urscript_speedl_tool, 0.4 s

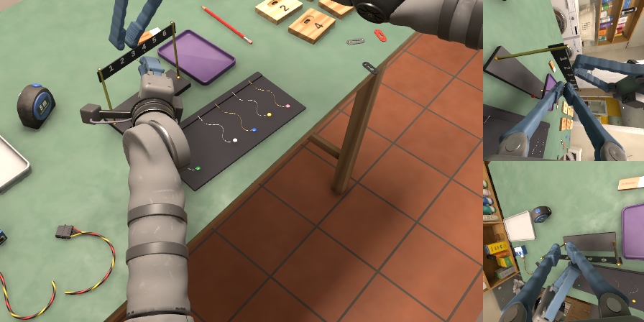R -200 592 705, -44 88 -20, 60 45 66, 12. L -156 622 666, -18 26 95, 27 -91 30, 0. Camera 748, 1 80 60, 100 -1 0

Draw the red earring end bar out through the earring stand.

speedl(in_tool([0.000, 0.000, 0.000, 0.00, 0.00, 0.00]), a=5) # right
rq_move(229) # right
speedl(in_tool([0.000, 0.000, 0.000, 0.00, 0.00, 0.00]), a=5) # left
rq_move(255) # left
